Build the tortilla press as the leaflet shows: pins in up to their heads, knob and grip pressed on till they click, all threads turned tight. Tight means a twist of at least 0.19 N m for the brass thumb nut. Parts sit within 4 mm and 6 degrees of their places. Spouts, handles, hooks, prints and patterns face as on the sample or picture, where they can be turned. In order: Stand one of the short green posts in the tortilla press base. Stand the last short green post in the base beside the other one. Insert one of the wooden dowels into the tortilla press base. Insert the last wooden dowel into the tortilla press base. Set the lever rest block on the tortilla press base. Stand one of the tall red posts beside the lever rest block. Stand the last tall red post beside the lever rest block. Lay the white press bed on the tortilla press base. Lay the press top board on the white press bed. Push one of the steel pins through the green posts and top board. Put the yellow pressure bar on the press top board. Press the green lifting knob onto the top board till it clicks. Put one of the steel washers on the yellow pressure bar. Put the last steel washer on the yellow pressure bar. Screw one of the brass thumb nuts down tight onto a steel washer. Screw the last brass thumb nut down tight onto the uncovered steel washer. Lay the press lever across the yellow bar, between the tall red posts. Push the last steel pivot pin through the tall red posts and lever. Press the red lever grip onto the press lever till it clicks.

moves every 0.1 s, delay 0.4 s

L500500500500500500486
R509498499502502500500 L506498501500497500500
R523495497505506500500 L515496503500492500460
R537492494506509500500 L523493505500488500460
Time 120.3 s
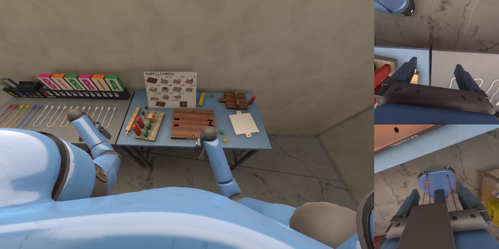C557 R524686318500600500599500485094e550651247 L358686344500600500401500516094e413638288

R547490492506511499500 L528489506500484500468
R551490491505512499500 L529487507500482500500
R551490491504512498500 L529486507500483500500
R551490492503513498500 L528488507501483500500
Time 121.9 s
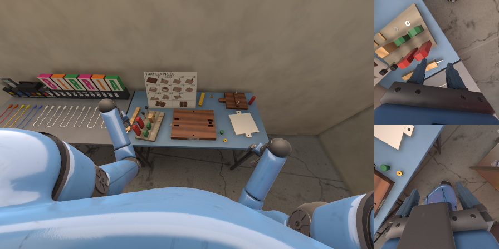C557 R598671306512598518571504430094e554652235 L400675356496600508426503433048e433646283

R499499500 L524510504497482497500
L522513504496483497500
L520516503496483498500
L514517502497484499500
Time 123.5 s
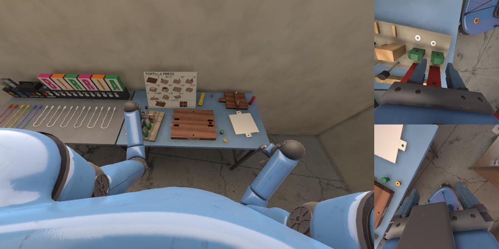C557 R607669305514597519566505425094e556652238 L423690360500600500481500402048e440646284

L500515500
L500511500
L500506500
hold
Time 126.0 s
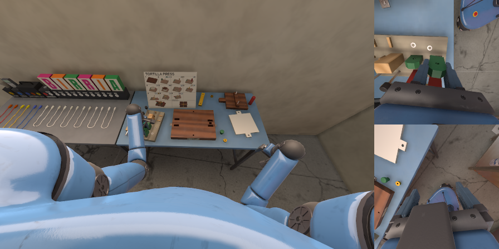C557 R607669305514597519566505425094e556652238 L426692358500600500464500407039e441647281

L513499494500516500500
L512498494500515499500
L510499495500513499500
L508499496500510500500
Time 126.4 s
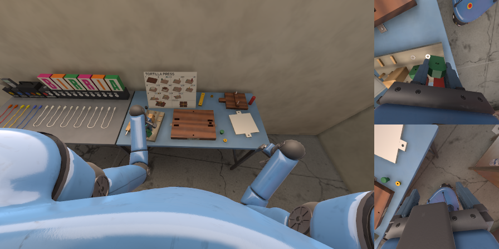C557 R607669305514597519566505425094e556652238 L431692355500600500442500418039e443648278

hold
hold
L500500500
hold
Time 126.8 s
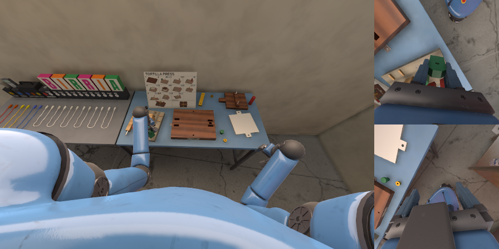C557 R607669305514597519566505425094e556652238 L436691353500600500426500433039e445649275

hold
B504496499
B512488496
B520480493
B526474491
B530470490
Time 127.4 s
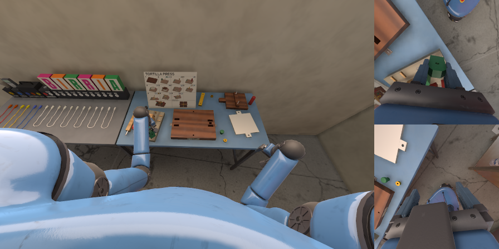C557 R607669305514597519566505425094e556652238 L437691352500600500424500434039e445649275

B532468490
B531469490
B528472491
B523477492
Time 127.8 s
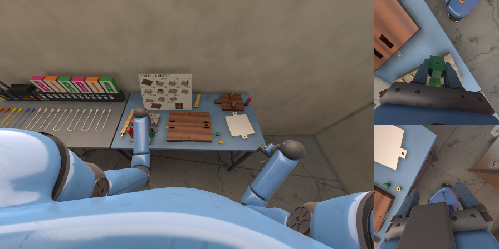C557 R608669305515597520566505425094e557652239 L437691353501600500425501434039e447650276

L498499498 B516483494
B509491497
hold
hold
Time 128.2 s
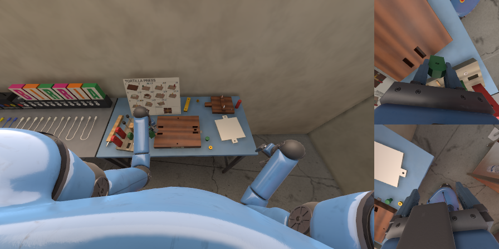C558 R607670304514597519566505425094e555652238 L436691352500600500425500434039e444649274

hold
hold
hold
hold
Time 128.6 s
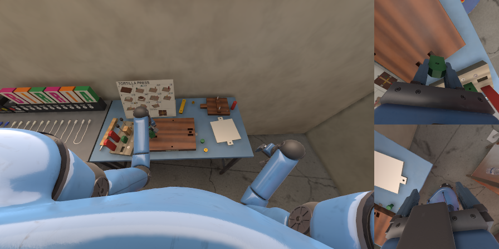C558 R606670304514597519566505425094e554652238 L436691352499600500425499434039e444649274

hold
hold
hold
hold
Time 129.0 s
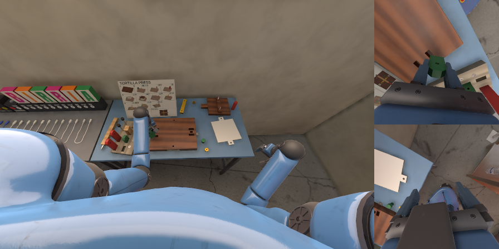C557 R607669305515597519566505425094e557652239 L437691353500600500425500434039e446649275

L500500505500505500500
L501501511500510500500
L502500516500513500500
L502500518500515500500
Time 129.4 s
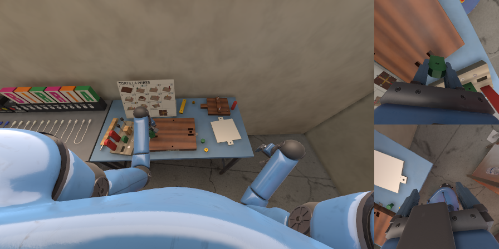C557 R607669305514597519566505425094e556652238 L437691352500600500425500434039e445649275

L501499519500517500500
L501499519501517500500
L501499518501516500500
L501500518500516500500
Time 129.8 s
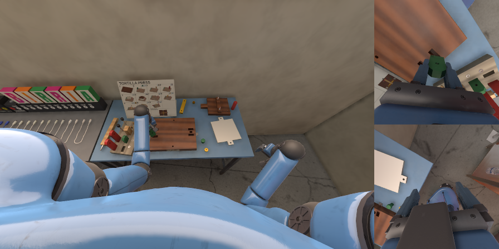C557 R607669305514597519566505425094e556652238 L437691357500600500417500445039e445648279

L501501519500517500500
L501503517500517500500
L501506512500514500500
L500508507500510500500
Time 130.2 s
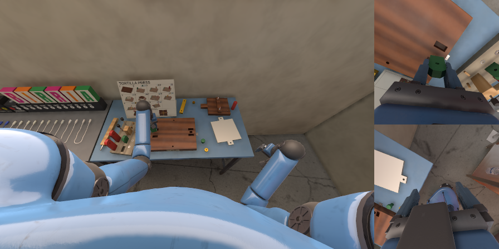C557 R607669305514597519566505425094e556652238 L438691365500600500405500468039e445646286

L500505503501505500500
hold
L500500499500500500500
hold
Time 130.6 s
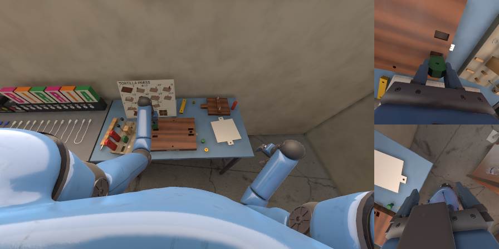C557 R607669304514597519566505425094e556652238 L438693372500600499400500492039e444643293

hold
L500500498
L501501495
L501502494
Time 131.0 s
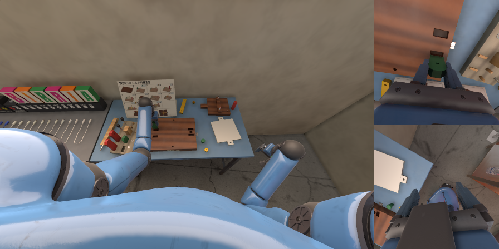C557 R607669305514597519566505425094e556652238 L438695373500600500400500497039e444642294

L501502494
L500501496
L500501498
L500501500
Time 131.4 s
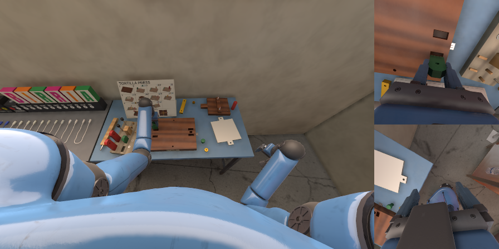C557 R607669304514597519566505425094e556652238 L438695372500600500400500497039e444643292

L500502500
L500502500
L500503500
L500504500
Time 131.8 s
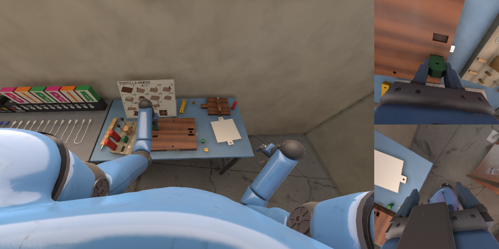C557 R607669305514597519566505425094e556652238 L438696371500600500400500497039e444644291

L500505500
L500507499
L500509499
L500511499
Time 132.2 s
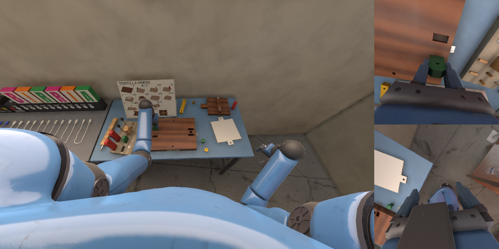C557 R607669305514597519566505425094e556652238 L438697370500600500400500497039e444644291

L500514499
L500515499
L500514499
L500514499
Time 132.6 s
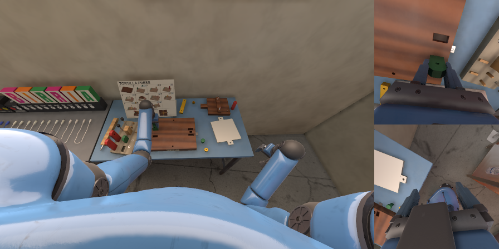C557 R607669305514597520566505425094e556652239 L438698372500600501400500497039e444644292

L500514499
L499514499
L499514499
L500514499
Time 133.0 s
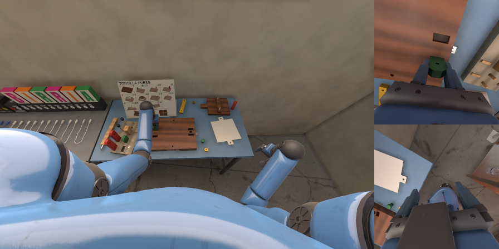C557 R607669305514597519566505425094e556652239 L438700371500600501400500497039e444644292

L500514499
L500514498
L500517498
L500519498
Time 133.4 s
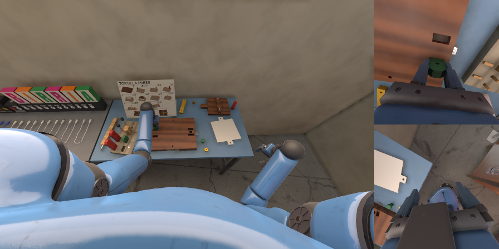C557 R607669305514597520566505425094e556652239 L438702372500600501400500497039e444644292

L500522498
L499502503
hold
L499502503500500500500
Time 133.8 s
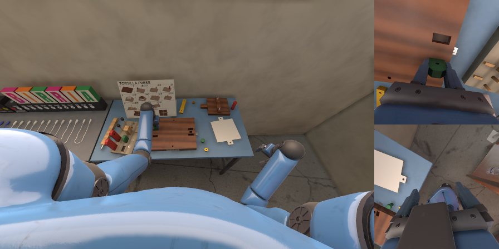C557 R607669305514597520566505425094e555652240 L438703372500600501400500497039e444643293

hold
hold
hold
L500502501499500500500
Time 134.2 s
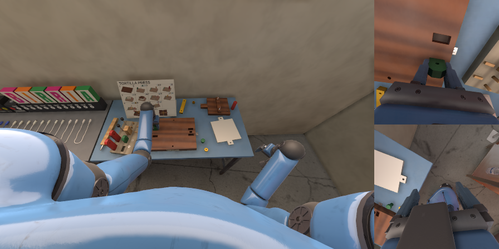C557 R607669305514597519566505425094e556652239 L438703371500600499400500497039e444643292

L500501500498500500511
hold
hold
hold
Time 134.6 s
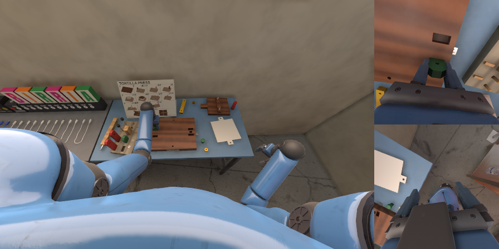C557 R607669305514597520566505425094e556652239 L438703372500600500400500497039e444643293

L500498500
L500489500
L500480500
L500474500
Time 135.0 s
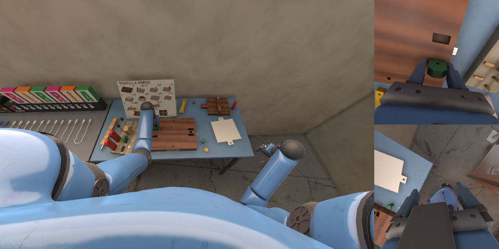C557 R607669305514597519566505425094e556652238 L438703371500600498400500497050e444643292

L499472500499499500500
L496474499499493500500
L491478497500486500497
L485482494500483500500
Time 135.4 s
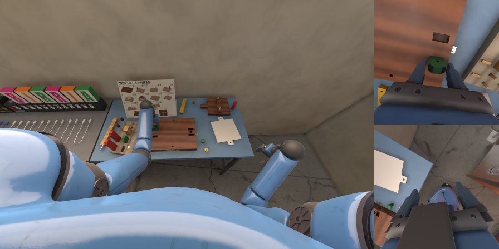C557 R607669305514597519566505425094e556652238 L438699371500600498400500497050e444643292

L480486492500483500500
L478489490500483500500
L476493489500482500500
L476496489500482501500
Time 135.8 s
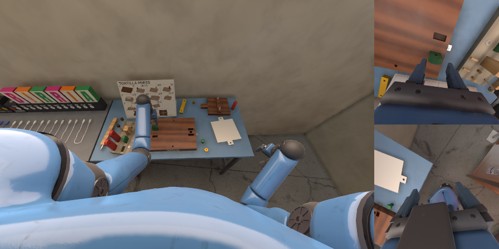C557 R607669305514597519566505425094e556652238 L436687370500600498401500486050e443642293

L476497489500483501500
L475497490501483501500
L475498490502483501500
L475499489502482500500
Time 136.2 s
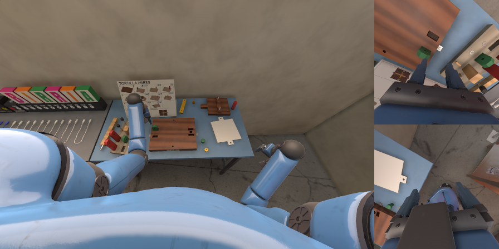C557 R607669305514597519566505425094e556652238 L428682367501600498407500463047e440643291

L475500489501482500500
L475501489500483500500
L475502489500483500500
L475502489499482500500
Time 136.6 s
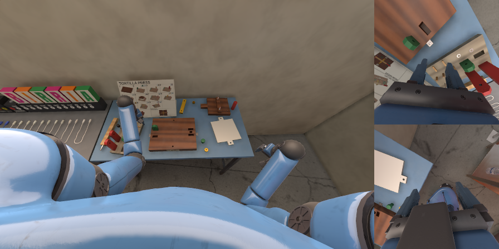C557 R607669305514597519566505425094e556652238 L416681362500600500423500437047e437644288

L476503489498482500500
L476505490499483500500
L476508490500483500500
L478511490500483501500
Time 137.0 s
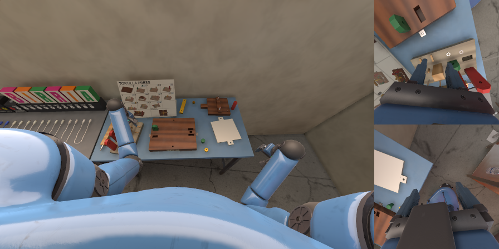C557 R607669305514597519566505425094e556652238 L406681357501600501440501420047e434645285

L481515491500483501500
L488516494500485500500
L494514497500489500500
L498508499501494501500
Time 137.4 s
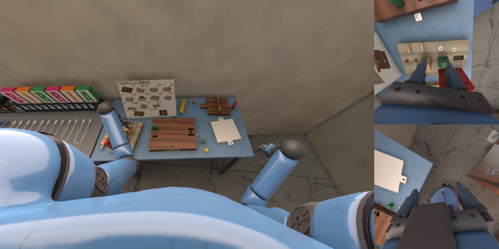C557 R607669305514597519566505425094e556652238 L394684352501600500467500406047e430645284

L499503500
L500500500500500500500
hold
L500501499
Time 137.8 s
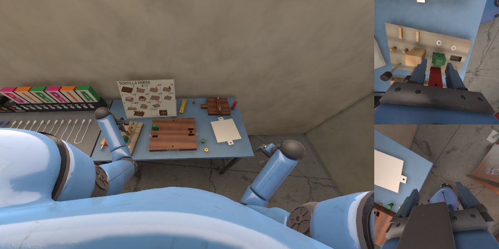C557 R607669305514597519566505425094e556652238 L388690350501600500489500401047e429645283

L499510497500502500500
L499519495500503500500
L500522496500502500500
L500521498
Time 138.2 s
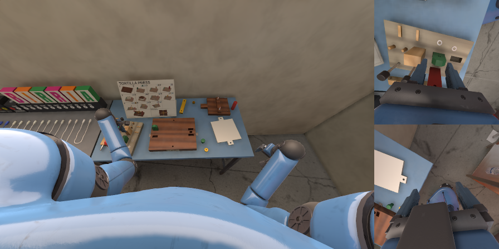C557 R607669305514597519566505425094e556652238 L388691349500600500491500400047e429645282

L500516500
L500510500
L500505500
hold
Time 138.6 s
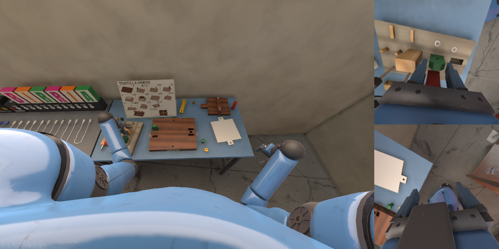C557 R607669305514597519566505425094e556652238 L387698348501600500488500401047e430646281

hold
L500499500500500500460
L500500500500500500460
L500500500500500500460
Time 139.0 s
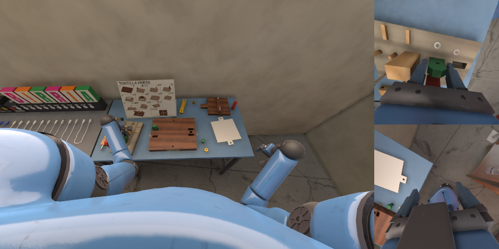C557 R607669305514597519566505425094e556652238 L387703348500600500488500401047e430646280

hold
L500499500500500500460
L500499500500500500490
L500500500500500500490
L500500500500500500490
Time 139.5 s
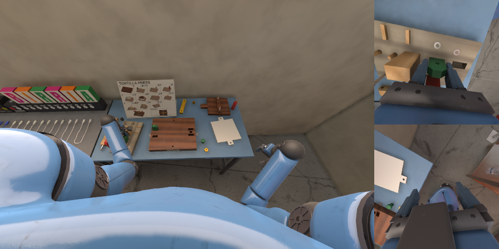C557 R607669305514597519566505425094e556652238 L387704348500600500488500401040e430646280

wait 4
L500482500
L501467499500501500500
L503471498500507500500
L507483497500513500500
L512492496500516500500
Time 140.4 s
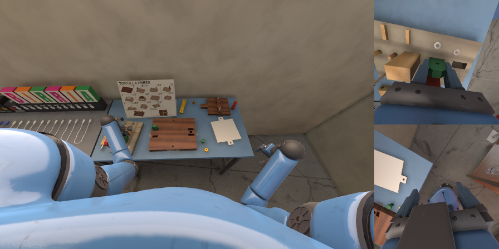C557 R607669305514597519566505425094e556652238 L387704348500600500488500401039e430646280

L516497495500517500500
L518500497500517500500
L519501499500517500500
L519502500499518500500
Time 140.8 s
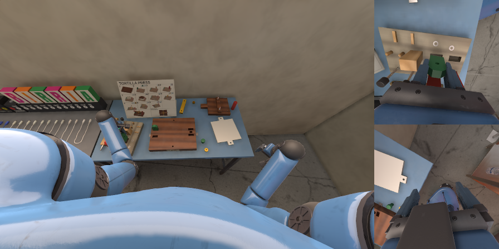C557 R607669305514597519566505425094e556652238 L389692347500600500478500403039e430646280

L519502502500518500500
L520502503500517500500
L521502504500517500500
L521501506500517499500
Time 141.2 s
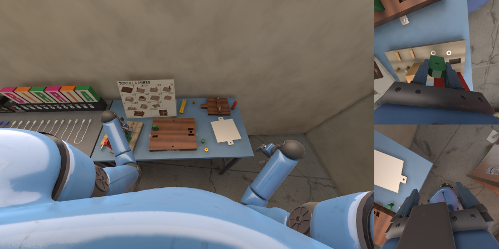C557 R607669305514597519566505425094e556652238 L397692346500600500453500412039e434648277

L521500508500517499500
L522499509500517500500
L523499510500517500500
L523498510500517500500
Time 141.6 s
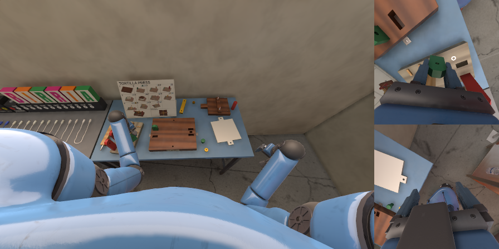C557 R607669305514597519566505425094e556652238 L406693347500600500431500428039e438649275

L524497510500517500500
L526495511500517500500
L528495510500517499500
L531496508500517499500
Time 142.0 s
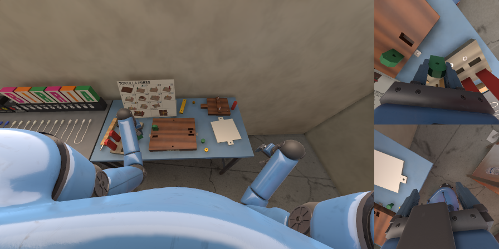C557 R607669305514597519566505425094e556652238 L415693351500600500414500449039e440649277

L532498506500516500500
L526506503501514500500
L517513499500511499500
L508509498500506499500
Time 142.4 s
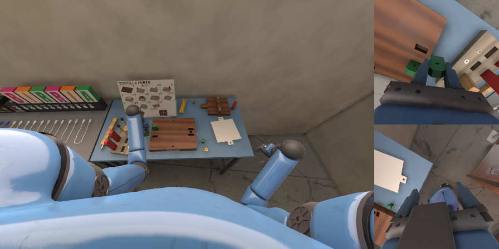C557 R607669305514597519566505425094e556652238 L427691356500600500404500474039e442648279

L502503499
L500500500
hold
hold
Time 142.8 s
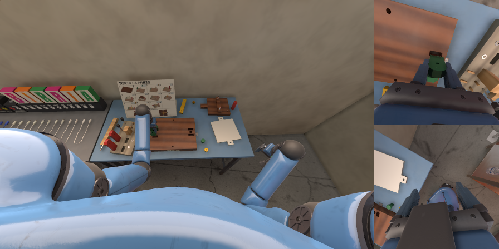C557 R607669305514597519566505425094e556652238 L438694357500600500400500495039e445648279

hold
L500500499
L500502497500500501500
L500503496
L500503497
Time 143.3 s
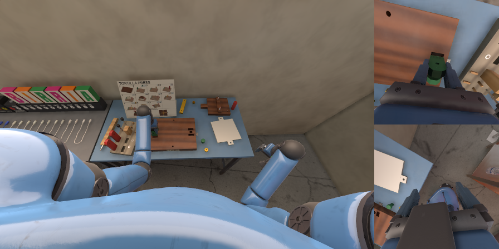C557 R607669305514597519566505425094e556652238 L439694357500600500400500497039e445648278

L499502498
L500501499
L500501500
L500502500
